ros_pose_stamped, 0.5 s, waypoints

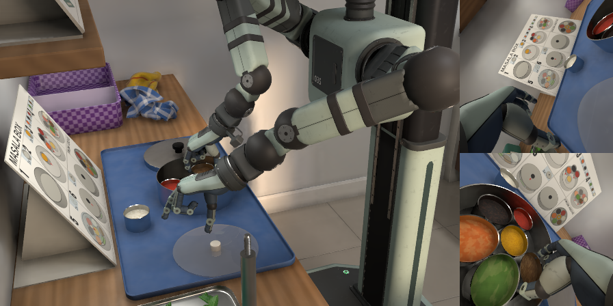R 420 -66 44, -4 -10 -99, 92 -39 0, 35, tips 13 7 104, 13 72 105, 5 38 53, -9 36 47. L 533 250 116, 33 3 -94, -85 44 -29, 48, tips 13 2 105, 13 -80 106, 5 -37 62, -8 -34 55. Base. Camera 690 1056 655, -26 -86 -44, -95 31 -4
right_pose: {position: {x: 0.4205, y: -0.0661, z: 0.0437}, orientation: {x: 0.833, y: 0.551, z: -0.046, w: 0.031}}
right_gripper: {position: 0.0352}
right_thumb: {thumb_x: 0.0126, thumb_y: 0.0069, thumb_z: 0.1043}
right_index: {index_x: 0.0132, index_y: 0.0716, index_z: 0.1053}
right_middle: {middle_x: 0.0051, middle_y: 0.0380, middle_z: 0.0528}
right_ring: {ring_x: -0.0085, ring_y: 0.0355, ring_z: 0.0470}
left_pose: {position: {x: 0.5325, y: 0.2500, z: 0.1160}, orientation: {x: -0.525, y: 0.834, z: -0.079, w: 0.151}}
left_gripper: {position: 0.0476}
left_thumb: {thumb_x: 0.0127, thumb_y: 0.0017, thumb_z: 0.1048}
left_index: {index_x: 0.0126, index_y: -0.0805, index_z: 0.1055}
left_middle: {middle_x: 0.0053, middle_y: -0.0366, middle_z: 0.0621}
left_ring: {ring_x: -0.0083, ring_y: -0.0340, ring_z: 0.0552}
base: {forward: 0.0000, left: 0.0000, turn_left: 0.000}

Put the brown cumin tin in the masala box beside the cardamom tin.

right_pose: {position: {x: 0.4203, y: -0.0670, z: 0.0430}, orientation: {x: 0.833, y: 0.551, z: -0.046, w: 0.031}}
right_gripper: {position: 0.0387}
right_thumb: {thumb_x: 0.0125, thumb_y: 0.0042, thumb_z: 0.1043}
right_index: {index_x: 0.0131, index_y: 0.0735, index_z: 0.1052}
right_middle: {middle_x: 0.0051, middle_y: 0.0380, middle_z: 0.0527}
right_ring: {ring_x: -0.0085, ring_y: 0.0352, ring_z: 0.0477}
left_pose: {position: {x: 0.5523, y: 0.2038, z: 0.1111}, orientation: {x: -0.623, y: 0.771, z: -0.077, w: 0.106}}
left_gripper: {position: 0.0473}
left_thumb: {thumb_x: 0.0126, thumb_y: 0.0016, thumb_z: 0.1048}
left_index: {index_x: 0.0126, index_y: -0.0804, index_z: 0.1055}
left_middle: {middle_x: 0.0054, middle_y: -0.0367, middle_z: 0.0619}
left_ring: {ring_x: -0.0083, ring_y: -0.0340, ring_z: 0.0553}
base: {forward: -0.0001, left: 0.0002, turn_left: 0.000}
